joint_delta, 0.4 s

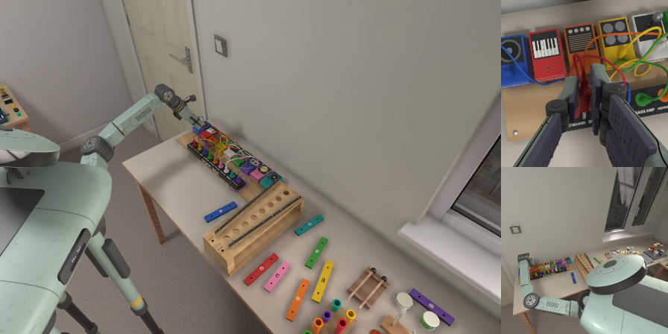R joints -22 89 70 68 93 77 9, 913 -226 173, 30 -44 -85, -81 -58 1, 11. Torso joints 571. Base. Camera -330 -585 1108, 71 6 -70, 8 -100 -1

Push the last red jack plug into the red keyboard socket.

R576439455308479354703495 B500500500
